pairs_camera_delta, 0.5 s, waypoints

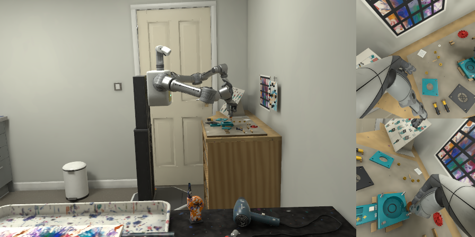R 437 -27 2498, 4 98 18, 68 -16 72, 0, tips 17 40 134, 18 59 136, 7 49 68, -11 46 60. L 418 -222 2739, -40 91 5, -90 -39 -18, 104, tips 9 10 133, 25 -112 135, 7 -113 135, -11 -113 131. Base. Camera 1437, -4 -98 -18

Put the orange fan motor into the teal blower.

R: position x=-28 y=+41 z=+28 rotation rx=-0.2 ry=-6.3 rz=-0.6 thumb thumb_x=+1 thumb_y=+9 thumb_z=-3 index index_x=+1 index_y=-9 index_z=-3 middle middle_x=+0 middle_y=-1 middle_z=+1 ring ring_x=+0 ring_y=+0 ring_z=+0 | L: position x=+0 y=+0 z=+0 rotation rx=+0.3 ry=+0.5 rz=+0.0 | base forward=+0 left=+0 turn_left=+0.0
